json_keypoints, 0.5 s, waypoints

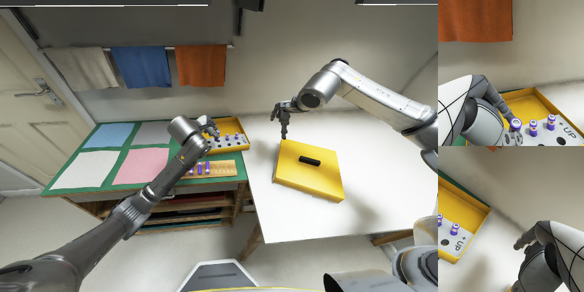R 612 -285 177, 0 0 -100, 100 0 0, 74, tips 9 -10 133, 17 112 134, 7 47 80, -11 44 71. L 646 -29 130, 20 -54 -82, -98 -10 -17, 5, tips 16 -35 134, 17 -65 135, 7 -48 70, -11 -46 62. Base. Head -4 45. Camera 136 -7 563, 70 -4 -71, -6 -100 0
{"right": {"points": [612.5, -284.6, 297.1, 565.4, -284.5, 177.2, 659.1, -284.5, 177.0], "thumb": [8.7, -10.1, 133.0], "index": [16.6, 112.3, 133.9], "middle": [6.6, 47.2, 80.5], "ring": [-10.8, 43.7, 71.4]}, "left": {"points": [622.5, 35.6, 228.6, 633.6, -30.3, 128.1, 658.4, -27.7, 132.4], "thumb": [16.1, -35.2, 133.8], "index": [17.1, -65.3, 135.4], "middle": [7.3, -48.0, 70.3], "ring": [-10.6, -45.8, 62.2]}, "base": [0.0, 0.0, 0.000], "head": [-0.064, 0.790]}

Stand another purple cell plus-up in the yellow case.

{"right": {"points": [612.3, -284.7, 297.1, 565.4, -284.7, 177.2, 659.0, -284.7, 177.1], "thumb": [8.8, -9.9, 133.1], "index": [16.6, 112.3, 133.8], "middle": [6.2, 46.9, 80.6], "ring": [-10.9, 43.3, 71.8]}, "left": {"points": [663.4, 45.0, 198.2, 678.8, -35.5, 110.0, 697.8, -29.4, 110.0], "thumb": [18.0, -44.0, 131.0], "index": [18.3, -55.6, 132.9], "middle": [7.3, -48.0, 68.9], "ring": [-10.6, -45.9, 61.7]}}
